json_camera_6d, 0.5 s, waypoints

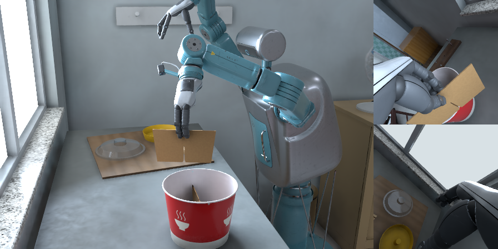R -36 -336 1514, 0 95 31, -98 6 -19, 96, tips 15 -12 123, 21 106 124, 4 106 125. L -7 21 1029, 2 95 30, 8 -30 95, 0, tips 15 -40 124, 24 -52 125, 7 -52 125. Base. Camera 574, 0 -95 -31
{"right": {"position": [-0.036, -0.336, 1.514], "rotation": [0.196, 0.300, -0.934, -0.981, 0.060, -0.186], "gripper": 0.096, "thumb": [0.015, -0.012, 0.123], "index": [0.021, 0.106, 0.124], "middle": [0.004, 0.106, 0.125]}, "left": {"position": [-0.007, 0.021, 1.029], "rotation": [-0.996, -0.007, 0.085, 0.083, -0.304, 0.949], "gripper": 0.000, "thumb": [0.015, -0.040, 0.124], "index": [0.024, -0.052, 0.125], "middle": [0.007, -0.052, 0.125]}, "base": [0.000, 0.000, 0.000]}

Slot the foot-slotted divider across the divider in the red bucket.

{"right": {"position": [-0.036, -0.335, 1.514], "rotation": [0.196, 0.301, -0.933, -0.981, 0.060, -0.186], "gripper": 0.096, "thumb": [0.015, -0.012, 0.123], "index": [0.021, 0.106, 0.124], "middle": [0.004, 0.106, 0.125]}, "left": {"position": [0.031, 0.059, 0.943], "rotation": [-0.982, 0.079, -0.173, -0.188, -0.279, 0.942], "gripper": 0.000, "thumb": [0.018, -0.059, 0.116], "index": [0.022, -0.045, 0.122], "middle": [0.005, -0.042, 0.120]}, "base": [0.000, 0.000, 0.000]}
